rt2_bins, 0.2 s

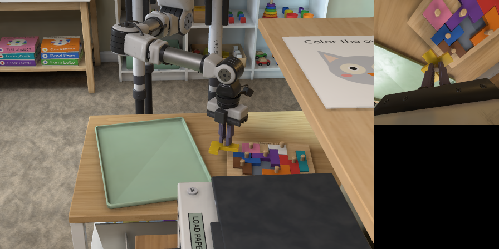R 758 176 98, 0 0 -100, 55 84 0, 12. Base. Camera 2071 99 903, -87 -2 -50, -3 100 1

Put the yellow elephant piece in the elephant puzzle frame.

0 134 168 128 129 128 140 255 128 128 128
